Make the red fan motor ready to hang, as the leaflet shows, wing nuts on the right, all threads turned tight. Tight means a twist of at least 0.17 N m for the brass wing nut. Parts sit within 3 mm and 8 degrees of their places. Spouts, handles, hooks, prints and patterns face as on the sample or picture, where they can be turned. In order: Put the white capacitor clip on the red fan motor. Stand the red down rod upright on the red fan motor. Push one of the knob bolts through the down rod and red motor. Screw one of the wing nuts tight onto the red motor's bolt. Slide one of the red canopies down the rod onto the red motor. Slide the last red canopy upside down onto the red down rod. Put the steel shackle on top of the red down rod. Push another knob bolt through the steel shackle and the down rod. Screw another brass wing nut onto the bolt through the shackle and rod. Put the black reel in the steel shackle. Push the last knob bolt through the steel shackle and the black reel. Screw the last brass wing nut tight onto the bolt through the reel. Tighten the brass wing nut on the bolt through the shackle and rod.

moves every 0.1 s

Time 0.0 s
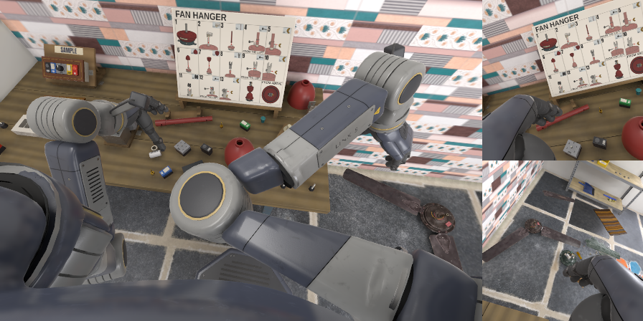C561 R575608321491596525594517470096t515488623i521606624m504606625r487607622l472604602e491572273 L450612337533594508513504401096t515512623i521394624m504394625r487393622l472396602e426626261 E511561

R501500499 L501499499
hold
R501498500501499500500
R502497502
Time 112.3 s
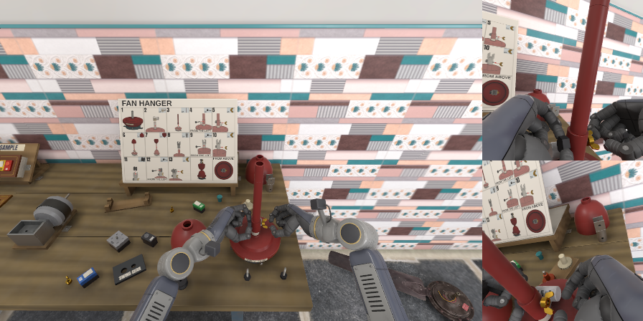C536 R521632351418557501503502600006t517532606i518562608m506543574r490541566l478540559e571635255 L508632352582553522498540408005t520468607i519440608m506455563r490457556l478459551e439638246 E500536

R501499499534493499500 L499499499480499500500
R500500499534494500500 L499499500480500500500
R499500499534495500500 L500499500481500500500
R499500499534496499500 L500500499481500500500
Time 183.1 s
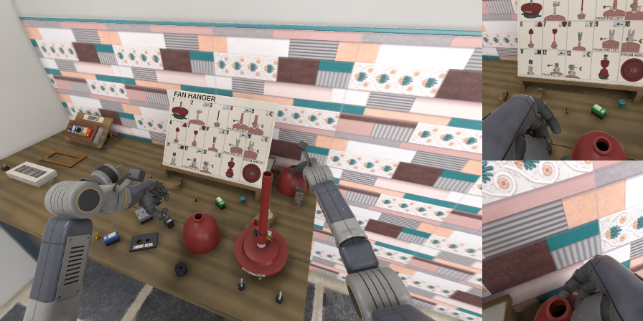C536 R554633420455564562580500560016t515525624i515566625m507544566r490541558l479539553e565613295 L450615354552585508516500401018t517476607i517430607m506456574r490460566l479461559e418627269 E500536

Rm500500497l500501498e517491503
Re516490503
Rm500501498r499501499e515490503
Re515489504
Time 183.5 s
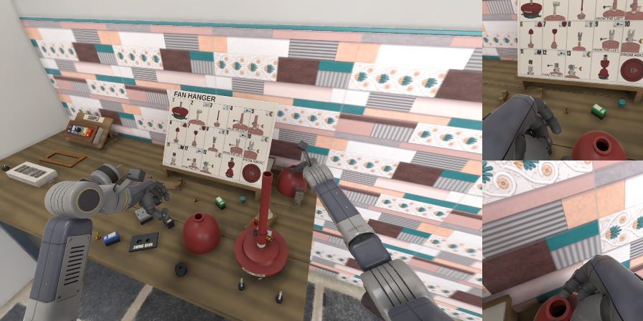C536 R554633420455564562580500559016t515525624i515566625m507545563r490541557l479540552e572609296 L450615354552585508516500401018t517476607i517430607m506456574r490460566l479461559e418627269 E500536

Rl500501499e515487504
Rr500501499e514486504
Re512486504
Re511485505
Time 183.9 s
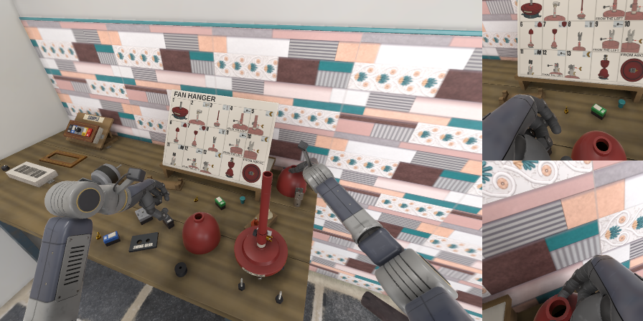C536 R554633420455564562580500559016t515525624i515566625m507545563r490542556l478541551e579604297 L450615354552585508516500401018t517476607i517430607m506456574r490460566l479461559e418627269 E500536

R500500499e508488504
Re503494502
hold
hold
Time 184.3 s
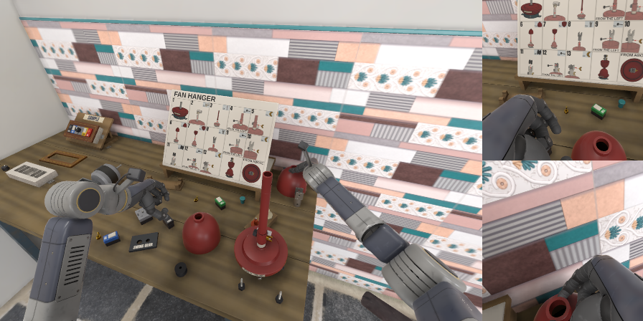C536 R554633420455564562580500559016t515525624i515566625m507545563r490542556l478541551e581601298 L450615354552585508516500401018t517476607i517430607m506456574r490460566l479461559e418627269 E500536

R500496499 L504495499500501497500
R500491499 L509489499500502493500
R501481499 L517481498501504488500
R501472498t502513497i502489497r500501500l500501500 L524473497501506483500
